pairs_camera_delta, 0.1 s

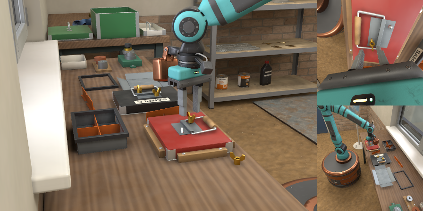R 83 10 1023, 1 94 34, -80 21 -56, 36. Camera 421, -1 -94 -34

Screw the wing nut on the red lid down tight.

position x=+14 y=-6 z=+17 rotation rx=-0.1 ry=-6.8 rz=-2.5
